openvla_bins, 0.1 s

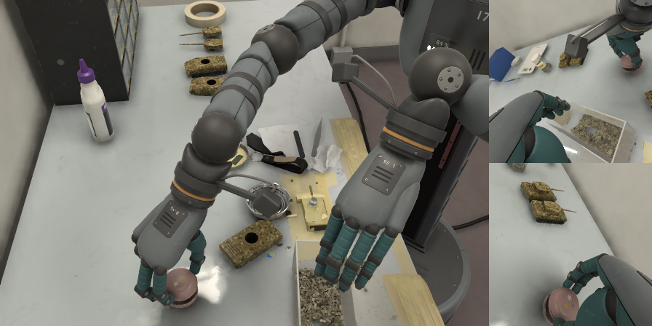R -93 167 650, 1 70 72, -68 53 -50, 41, tips 15 18 124, 24 73 126, 6 74 125, -10 42 56, -22 42 51. L 133 96 582, 1 70 72, 63 -56 54, 96, tips 15 12 123, 21 -106 124, 4 -106 125, -13 -107 122, -28 -104 102. Camera 630, -1 -70 -72

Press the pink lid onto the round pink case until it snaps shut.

128 130 131 128 128 128 69 128 128 128 128 128 128 128 128 128 128 128 128 128 128 128 128 128 128 128 128 128 255 128 128 128 128 128 128 128 128 128 128 128 128 128 128 128
